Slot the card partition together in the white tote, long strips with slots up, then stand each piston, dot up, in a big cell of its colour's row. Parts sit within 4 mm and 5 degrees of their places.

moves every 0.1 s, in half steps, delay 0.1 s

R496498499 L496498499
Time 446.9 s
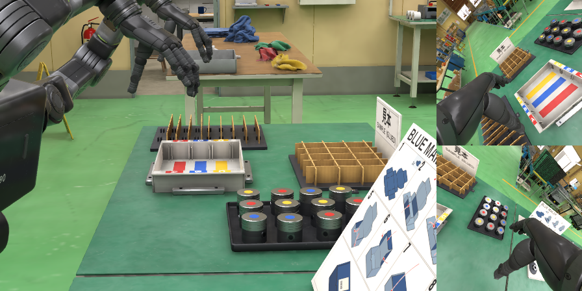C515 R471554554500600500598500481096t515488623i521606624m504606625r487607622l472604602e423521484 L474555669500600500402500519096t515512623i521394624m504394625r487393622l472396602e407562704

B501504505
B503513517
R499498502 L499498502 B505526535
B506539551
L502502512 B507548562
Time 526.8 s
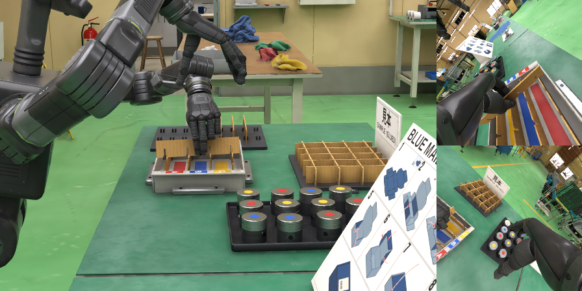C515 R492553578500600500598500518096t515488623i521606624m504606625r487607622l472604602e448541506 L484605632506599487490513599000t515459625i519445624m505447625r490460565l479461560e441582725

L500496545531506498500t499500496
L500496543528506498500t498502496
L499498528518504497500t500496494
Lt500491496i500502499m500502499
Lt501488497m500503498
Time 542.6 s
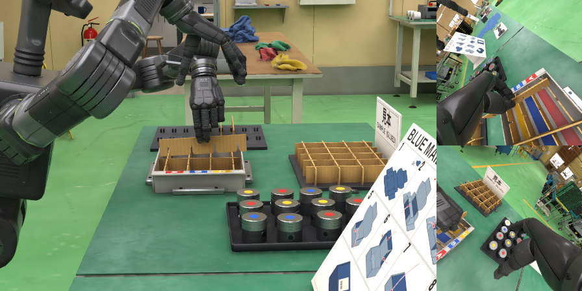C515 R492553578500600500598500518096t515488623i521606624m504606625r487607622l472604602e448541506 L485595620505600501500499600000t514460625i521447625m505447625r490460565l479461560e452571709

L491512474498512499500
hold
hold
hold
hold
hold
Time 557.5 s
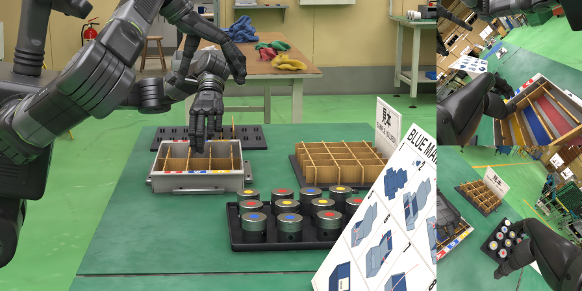C515 R492554578500600500598500518096t515488623i521606624m504606625r487607622l472604602e449541506 L485599626497597476505524597014t515468624i523439625m507439625r490460565l479461560e447585718

L515484598505460504500
L516492597506460505500
L515496595506460505500e444484558
L516498597507460504500e441482555
L515498598507460504500
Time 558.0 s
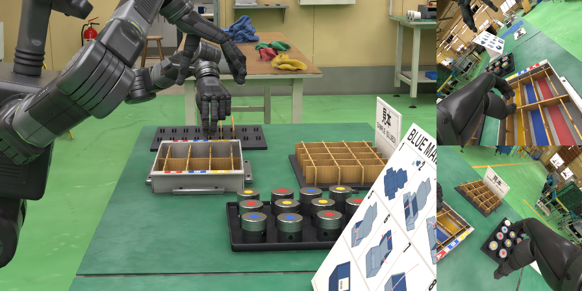C515 R492553578500600500598500518096t515488623i521606624m504606625r487607622l472604602e449541506 L489597648500598479473520594014t515468624i523439625m507439625r490460565l479461560e436582731

L516498597507460504500
L516498597506460505500
L516498597505460504500
L516498597505460504500
L515498595507460504500
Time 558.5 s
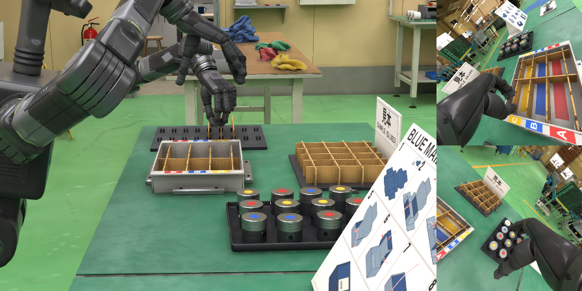C515 R492553578500600500598500518096t515488623i521606624m504606625r487607622l472604602e448541506 L494597675503599485439514578014t515468624i523439625m507439625r490460565l479461560e420579743

L516496594507460504500e460482521
L518496595507458504500
L518498595506460505500
L516500594506460505500
L516498594507460504500
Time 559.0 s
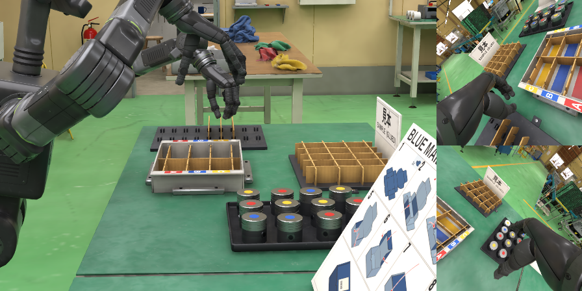C515 R492553578500600500598500518096t515488623i521606624m504606625r487607622l472604602e448541506 L499597699503600491415507552014t515468624i523439625m507439625r490460565l479461560e411576747

L515496595507460504500
L516498597507460504500
L518502595507460504500
L517508592507460504500e496492502
L514516581506464502500e492494503
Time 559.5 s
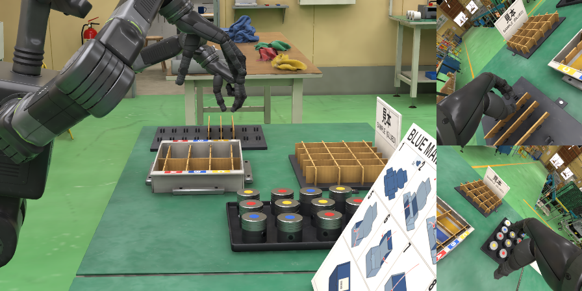C515 R492553578500600500598500518096t515488623i521606624m504606625r487607622l472604602e448541506 L504598724501600498402501520014t515468624i523439625m507439625r490460565l479461560e408575748

L512522569504470501500
L507530546503480503500
L503528524502488501500
L499520507
hold
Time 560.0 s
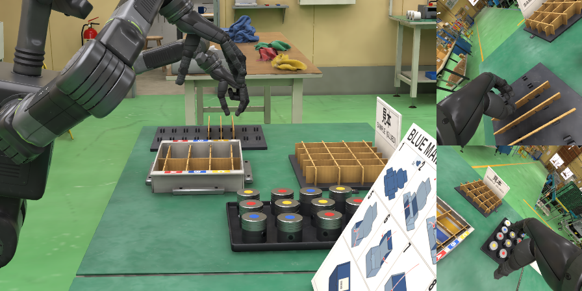C515 R492553578500600500598500518096t515488623i521606624m504606625r487607622l472604602e449541506 L506604735500600499400500504014t515468624i523439625m507439625r490460565l479461560e407576749

hold
L500496497
hold
L500504497
L500518497
L498528499503500500500
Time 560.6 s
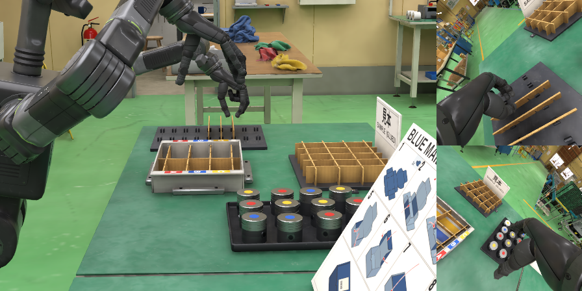C515 R492553578500600500598500518096t515488623i521606624m504606625r487607622l472604602e449541506 L506605735500600499400500504014t515468624i523439625m507439625r490460565l479461560e407576749

L498532499
L498526499
L498520499
L498510499
L498504499
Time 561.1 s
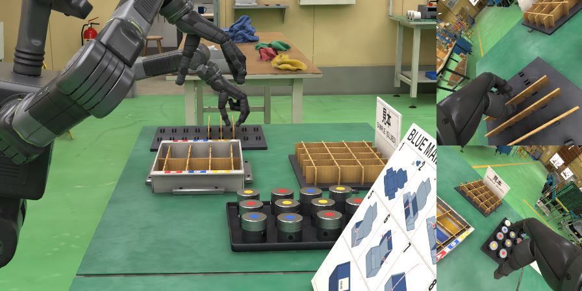C515 R492553578500600500598500518096t515488623i521606624m504606625r487607622l472604602e449541506 L506612734500600501400500504014t515468624i523439625m507439625r490460565l479461560e406579749

hold
hold
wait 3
L498496496
hold
hold
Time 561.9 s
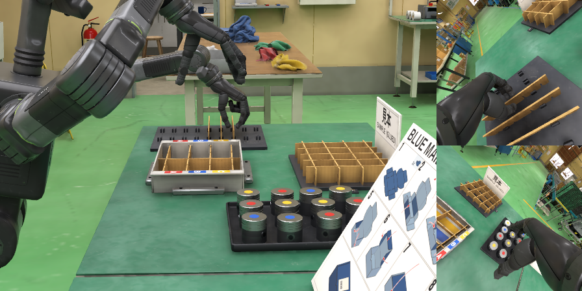C515 R492553578500600500598500518096t515488623i521606624m504606625r487607622l472604602e449541506 L506613734500600501400500504014t515468624i523439625m507439625r490460565l479461560e406579749

hold
Lt501493500i498507500m497507500
Lt501491499i498507499m498509498
Li498508499
hold
Lt500495500i499504499m500503499
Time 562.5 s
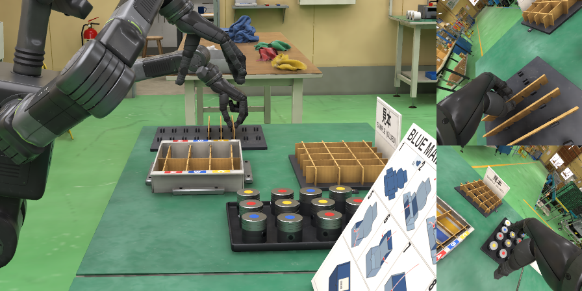C515 R492553578500600500598500518096t515488623i521606624m504606625r487607622l472604602e449541506 L506613734500600501400500504001t515462624i521446625m504446624r490460565l479461560e406579749

Lt500493499i499506498m500504498
Lt500490498i499508497m499505498
Lt501488497i499509496m500505497
Lt501486495m500505497
Lt502485494i500508496m501505497
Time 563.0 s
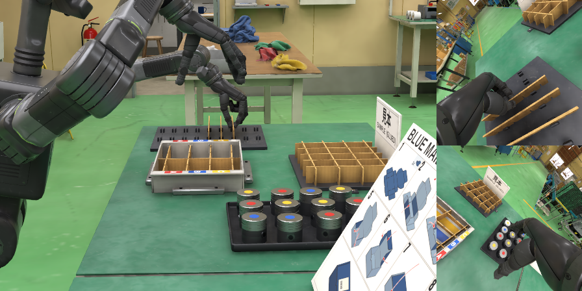C515 R492553578500600500598500518096t515488623i521606624m504606625r487607622l472604602e449541506 L506613734500600501400500504000t515461625i520447625m504448624r490460565l479461560e406579749

hold
hold
hold
L498482499
L498464499
L498438496
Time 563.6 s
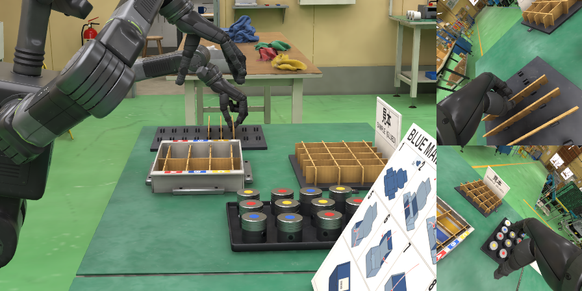C515 R492553578500600500598500518096t515488623i521606624m504606625r487607622l472604602e449541506 L506612734500600501400500504000t515460624i521447624m504447624r490460565l479461560e406579749

L498426490500504500500
L490428462500516500500
L483444432500530500500e512480495
L478464409501538498500e508486497
L480480405501542498500e512494495
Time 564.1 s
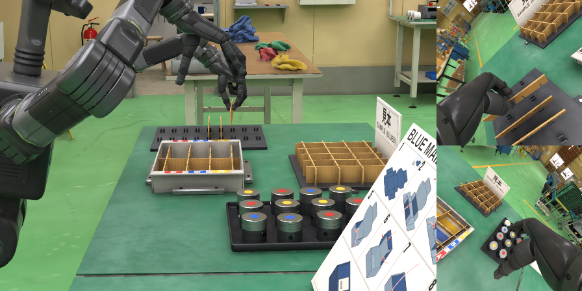C515 R492553578500600500598500518096t515488623i521606624m504606625r487607622l472604602e448541506 L504596725500600501402500517000t515460624i521447624m504447624r490460565l479461560e409573748

L479492402501542498500e512502495
L480494405500542500500
L477498405500540500500
L478498404500542500500
L478498404501542498500
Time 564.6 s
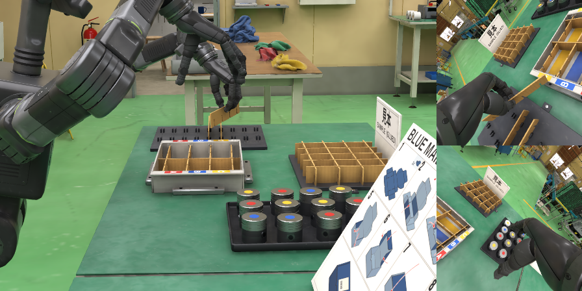C515 R492553578500600500598500518096t515488623i521606624m504606625r487607622l472604602e449541506 L499595701502600502414501551000t515460624i521447624m504447624r490460565l479461560e414574746

L478496404501542498500
L477498405500540500500e534498482
L477498405500540500500
L478498404500542500500
L478498404500542497500
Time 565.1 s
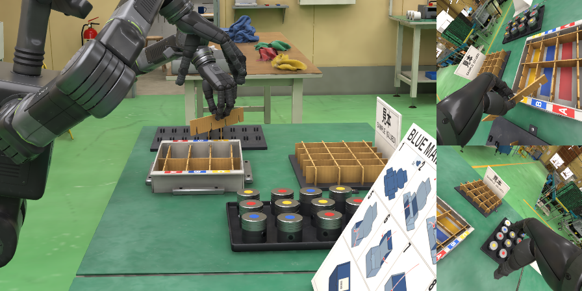C515 R492553578500600500598500518096t515488623i521606624m504606625r487607622l472604602e449541506 L494595678503600502437500578000t515460624i521447624m504447624r490460565l479461560e423574741

L478498406498542499500
L478498406500540500500
L478498406501540498500e552496455
L478498404501540498500e553496451
L477498405500542500500e555498447
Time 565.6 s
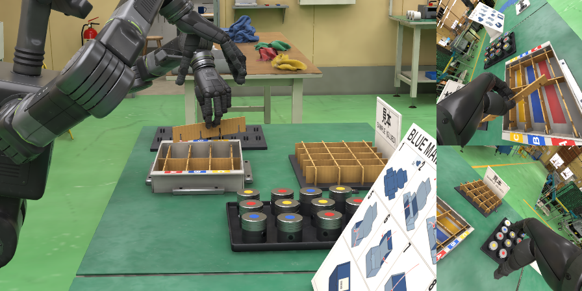C515 R492553578500600500598500518096t515488623i521606624m504606625r487607622l472604602e448541506 L489595654505600501469500595000t515460624i521447624m504447624r490460565l479461560e436574731

L477502408500540500500e554502441
L480504419500536497500e546502445
L483504432500530497500
L485510450500522500500
L491512465500516500500
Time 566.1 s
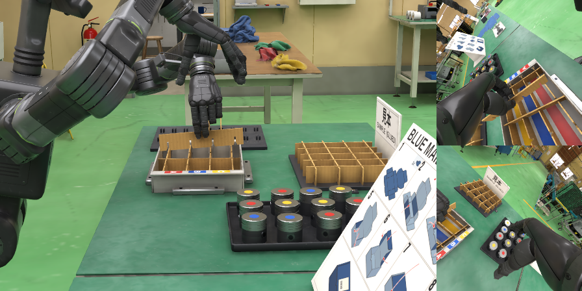C515 R492553578500600500598500518096t515488623i521606624m504606625r487607622l472604602e448541506 L484596635506600500498500600000t515460624i521447624m504447624r490460565l479461560e446574720

L496510483
hold
hold
hold
hold
hold
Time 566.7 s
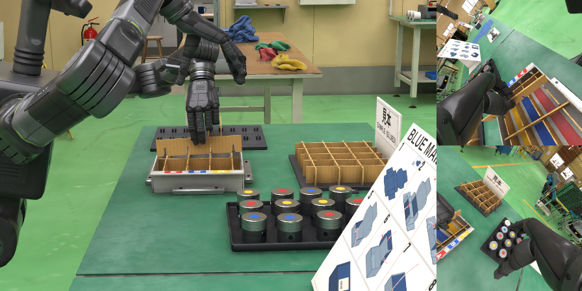C515 R492553578500600500598500518096t515488623i521606624m504606625r487607622l472604602e448541506 L484598630506600500505500600000t515460624i521447624m504447624r490460565l479461560e448576716

L497498503
hold
hold
L497498503
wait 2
L496506499504502498500
L496514499507502498500
L494518498
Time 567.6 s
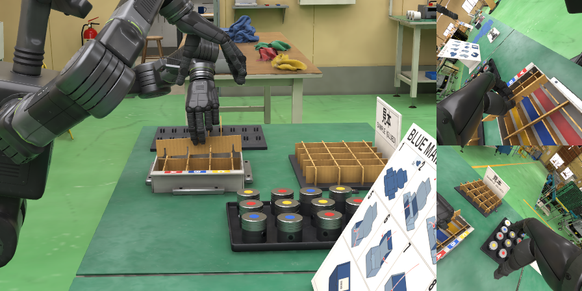C515 R492553578500600500598500518096t515488623i521606624m504606625r487607622l472604602e448541506 L483599630506600502505498600000t515460624i521447624m504447624r490460565l479461560e448576716

L496516499
L496512502
L495506503
L493504502
L494506500499500502500
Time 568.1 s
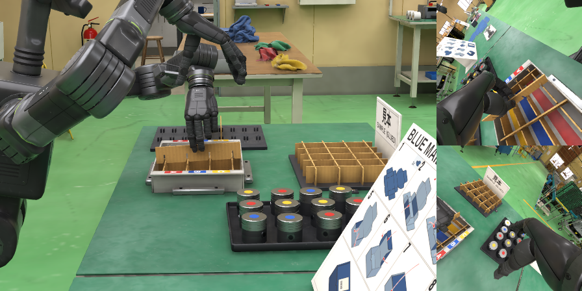C515 R492553578500600500598500518096t515488623i521606624m504606625r487607622l472604602e448541506 L483602630506600503506496600000t515460624i521447624m504447624r490460565l479461560e448577716

L497506500500500503500
L499506502500500506500
L499506502
L499510502499500504500
L499514502500500503500
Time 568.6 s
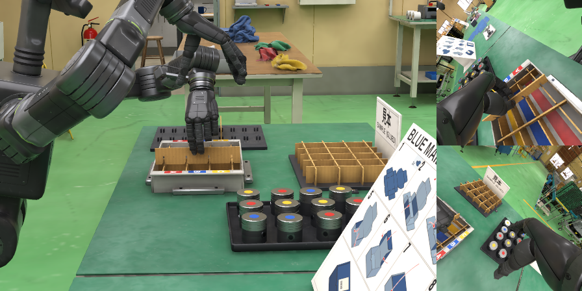C515 R492553578500600500598500518096t515488623i521606624m504606625r487607622l472604602e448541506 L483604630504600503506497600000t515460624i521447624m504447624r490460565l479461560e448578716

L499518502500500503500
L499522502
L499526502
L499528502
L499526502
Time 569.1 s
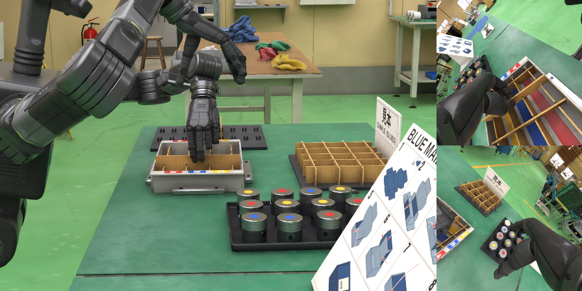C515 R492553578500600500598500518096t515488623i521606624m504606625r487607622l472604602e448541506 L483610630502600503506497600000t515460624i521447624m504447624r490460565l479461560e448582716

L499520502e499506502
L499514502
L499506502
hold
hold
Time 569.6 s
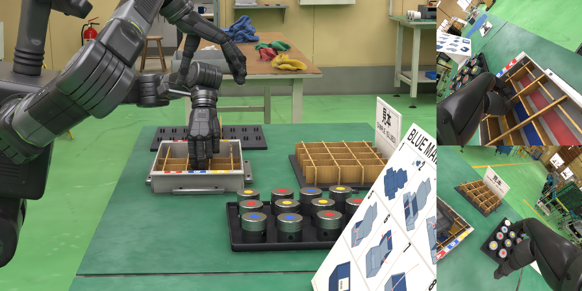C515 R492553578500600500598500518096t515488623i521606624m504606625r487607622l472604602e448541506 L483614630502600503506497600000t515460624i521447624m504448624r490460565l479461560e448584716

Lt499499499i500501500m500501500
Lt500499500m500501500
L497496500t501500500i500499500m500499500
L497492500t501500500i500499500m500499500
L497484500t500501500i500498500m500498500
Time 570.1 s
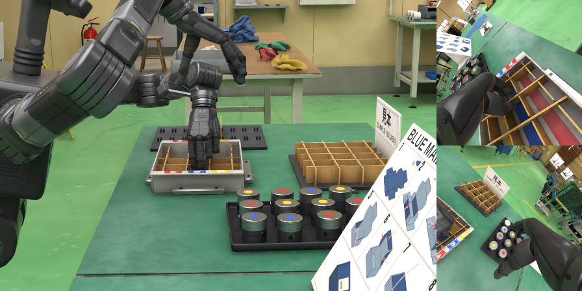C515 R492553578500600500598500518096t515488623i521606624m504606625r487607622l472604602e448541506 L483614630502600503506497600001t516462625i521445625m504446624r490460565l479461560e448583716

L499472502t500502500i500498500m500497500
L497454503t500504500i499496500m499496500
L498438509500498500500t500504499i500496500m500497500
L502432531500486500500i501497501m501497501
L507440562500474500500i502498501m502497501
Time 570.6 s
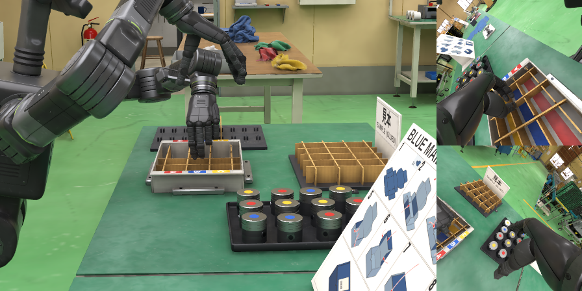C515 R492553578500600500598500518096t515488623i521606624m504606625r487607622l472604602e448541506 L483603632502600503502497600010t516466624i521441625m504442624r490460565l479461560e448578717

L508458582497466500500t499501500i502499500m502497501e457476558
L509474590497462500500i502499500
L509488590500462500500
L512494590500462500500
L510498589500462500500
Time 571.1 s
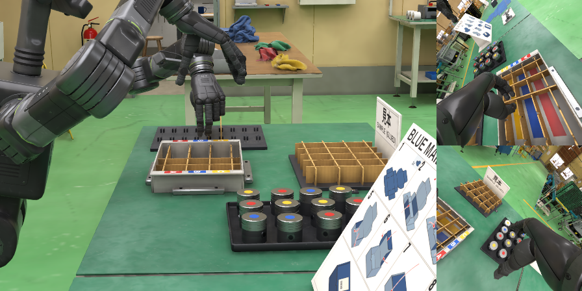C515 R492553578500600500598500518096t515488623i521606624m504606625r487607622l472604602e448541506 L486597653501600503472498596013t515467624i524439625m506439625r490460565l479461560e435575732

L510498589500460500500
L509498590500460500500
L510498589500462500500e444496539
L510498589500462500500e446494535
L510498589500462500500e445496532
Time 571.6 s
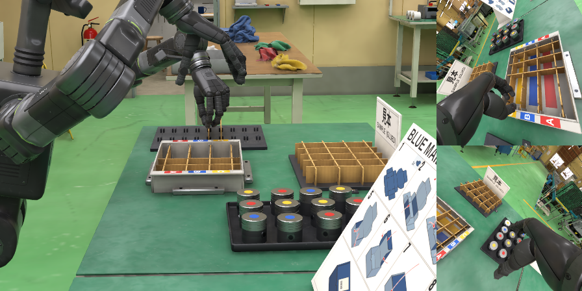C515 R492553578500600500598500518096t515488623i521606624m504606625r487607622l472604602e449541506 L489597676500600502441498581013t515467624i524439625m506439625r490460565l479461560e421575742

L510498589498462499500
L510498589498462499500
L510498589500460500500
L510498589500460500500
L509498587500462500500
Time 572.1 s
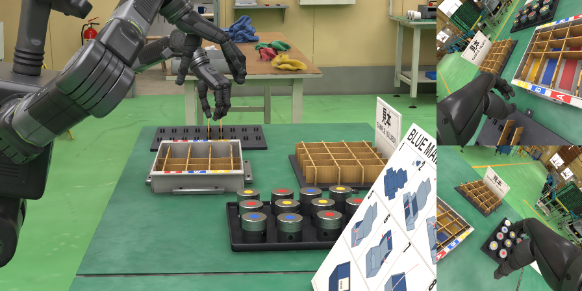C515 R492553578500600500598500518096t515488623i521606624m504606625r487607622l472604602e448541506 L492597696499600501419499559013t515467624i524439625m506439625r490460565l479461560e412575747

L510498589501462498500
L510498589501462498500
L511500587500462500500
L510504586500462500500e478494507
L510508586500462500500
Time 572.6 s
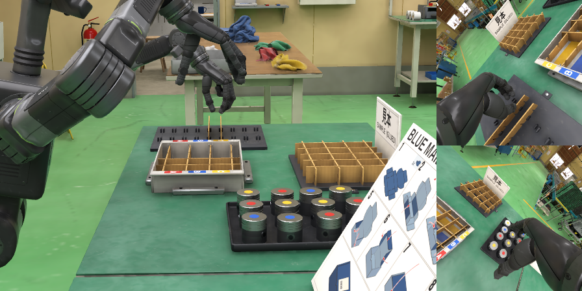C515 R492553578500600500598500518096t515488623i521606624m504606625r487607622l472604602e449541506 L495598720499600500404499526013t515467624i524439625m506439625r490460565l479461560e403575750

L508514576501466498500
L507522562500472500500
L504530541500480500500
L501530523
L499518507501496498500
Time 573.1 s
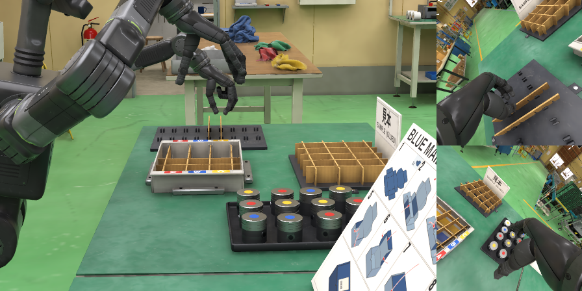C515 R492553578500600500598500518096t515488623i521606624m504606625r487607622l472604602e449541506 L497604734499600499400499505013t515467624i524439625m506439625r490460565l479461560e399576751

hold
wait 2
L498498499
L500498497
L498498496
hold
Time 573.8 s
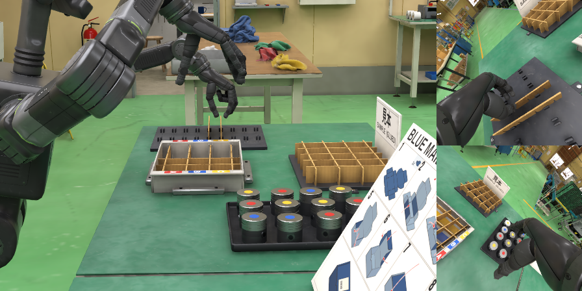C515 R492553578500600500598500518096t515488623i521606624m504606625r487607622l472604602e449541506 L497605734500600500400500505013t515467624i524439625m506439625r490460565l479461560e399576751

hold
hold
L498510499
L498524499
L498532499
L498528499
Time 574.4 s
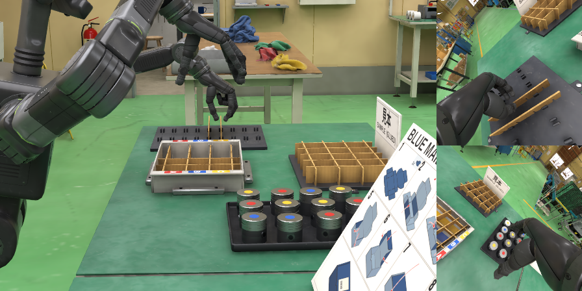C515 R492553578500600500598500518096t515488623i521606624m504606625r487607622l472604602e449541506 L497608734500600500400500505013t515467624i524439625m506439625r490460565l479461560e399577752

L498522499
L498514499
L498508499
hold
hold
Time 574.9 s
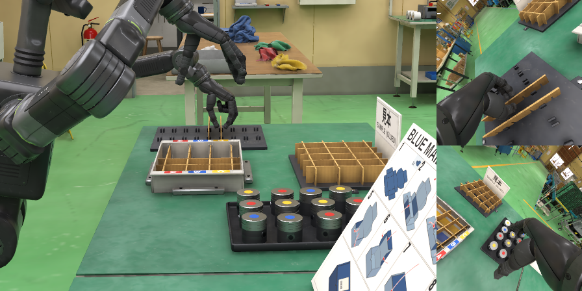C515 R492553578500600500598500518096t515488623i521606624m504606625r487607622l472604602e449541506 L497613734500600500400500505013t515467624i524439625m506439625r490460565l479461560e398579752

hold
Lt501491500i497508499m498509499
hold
Li498508499
Li499504499
Lt500494498i499505498m501503498
Lt500492497i499507497m501504497
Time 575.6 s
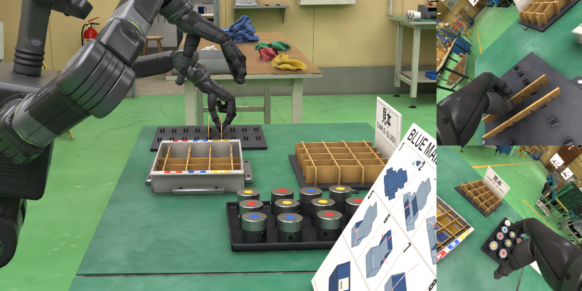C515 R492553578500600500598500518096t515488623i521606624m504606625r487607622l472604602e449541506 L497613734500600500400500505000t515462625i521446625m504447625r490460565l479461560e398579752

Lt501490496i499508497m501504496
Lt501488495i500509496m500504496
Lt501486494i500509496m500504496
Lt502484493i500510495m500505497
hold
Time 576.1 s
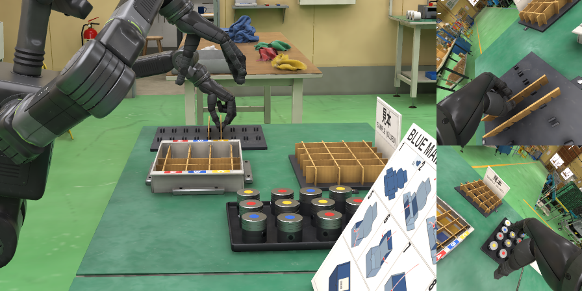C515 R492553578500600500598500518096t515488623i521606624m504606625r487607622l472604602e449541506 L497613734500600500400500505000t515461624i521448624m504448622r490460565l479461560e398579752

hold
L498482499
L498464499
L498440499
L497428495500504500500e514476496
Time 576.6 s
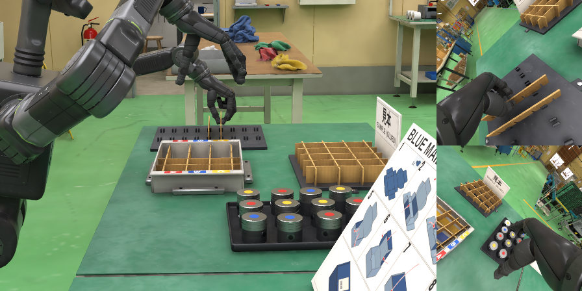C515 R492553578500600500598500518096t515488623i521606624m504606625r487607622l472604602e449541506 L497609734500600500400500505000t516461623i522448624m504448622r490460565l479461560e398578752

L493432475500516500500
L490446454501530498500
L488468441503540500500
L486478440501542498500
L485488441500542500500
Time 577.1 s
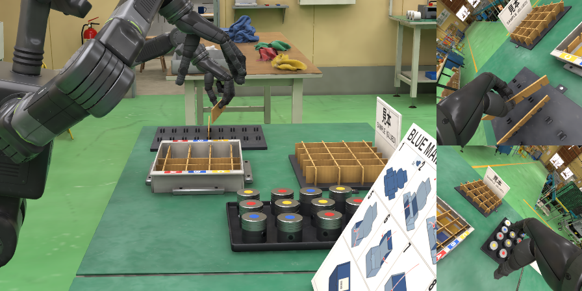C515 R492553578500600500598500518096t515488623i521606624m504606625r487607622l472604602e448541506 L495596724501600501404500529000t516461623i522448624m504448622r490460565l479461560e402574751

L485492441500542500500
L486494440501542498500
L486498440501540498500
L486498440501540498500
L488498441500540500500
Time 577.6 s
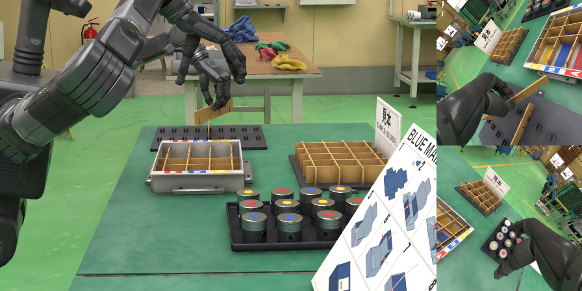C515 R492553578500600500598500518096t515488623i521606624m504606625r487607622l472604602e448541506 L492595710502600502421501561000t516461623i522448624m504448622r490460565l479461560e406575749

L486496443500540500500
L486498443500542500500e528498490
L485498441501542498500e528498490
L485498441501540498500e529500488
L485496441500540500500e534502485
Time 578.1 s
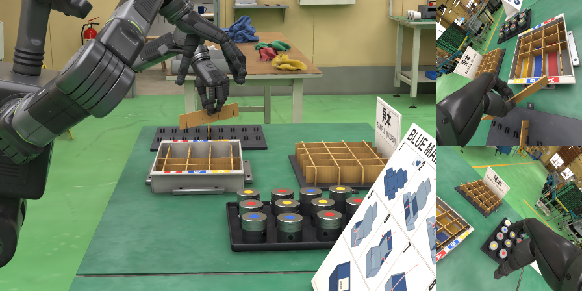C515 R492553578500600500598500518096t515488623i521606624m504606625r487607622l472604602e449541506 L489595695503600502447500585000t516461623i522448624m504448622r490460565l479461560e412575747

L486496440500542500500
L488500441500542500500
L486500443501540498500
L486500443501540498500
L486502443498540499500
